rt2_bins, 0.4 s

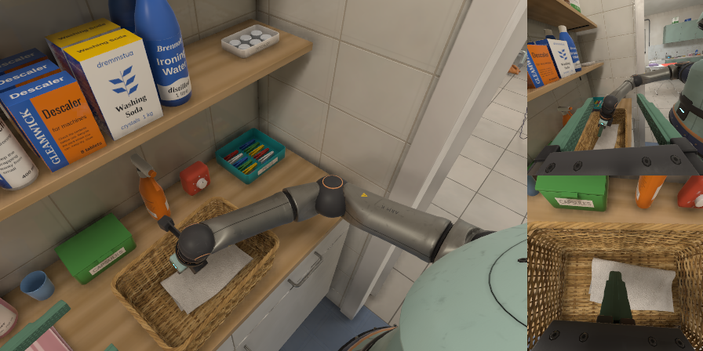R 560 51 980, 42 1 -91, -1 -100 -2, 0. L 388 256 1314, 19 -98 -7, -98 -18 -4, 80. Camera 141 200 1725, 48 -49 -73, -72 -69 -1

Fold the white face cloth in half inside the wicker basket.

0 115 134 118 126 139 126 198 128 128 128 128 128 128 0
